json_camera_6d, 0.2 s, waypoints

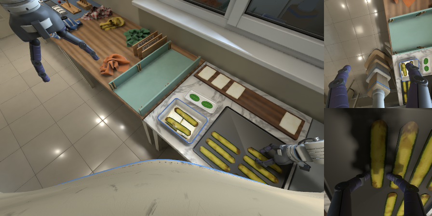R 473 228 610, -13 39 91, -67 64 -37, 37, tips 0 -27 146, 0 27 146. L -270 -125 378, 0 50 87, 79 -53 31, 126, tips 0 75 146, 0 -74 147. Base. Head 0 60. Camera 663, 0 -50 -87
{"right": {"position": [0.473, 0.228, 0.610], "rotation": [0.730, 0.659, -0.180, -0.671, 0.643, -0.368], "gripper": 0.037, "thumb": [0.000, -0.027, 0.146], "index": [0.000, 0.027, 0.146]}, "left": {"position": [-0.270, -0.125, 0.378], "rotation": [-0.614, -0.685, 0.392, 0.790, -0.531, 0.308], "gripper": 0.126, "thumb": [0.000, 0.075, 0.146], "index": [0.000, -0.074, 0.147]}, "base": [0.000, 0.000, 0.000], "head": [-0.001, 1.049]}

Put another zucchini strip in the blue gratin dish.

{"right": {"position": [0.474, 0.228, 0.611], "rotation": [0.738, 0.652, -0.173, -0.662, 0.651, -0.371], "gripper": 0.032, "thumb": [0.000, -0.027, 0.146], "index": [0.000, 0.025, 0.146]}, "left": {"position": [-0.271, -0.125, 0.379], "rotation": [-0.614, -0.685, 0.392, 0.790, -0.531, 0.307], "gripper": 0.126, "thumb": [0.000, 0.075, 0.146], "index": [0.000, -0.074, 0.147]}, "base": [0.000, 0.000, 0.000], "head": [-0.001, 1.047]}
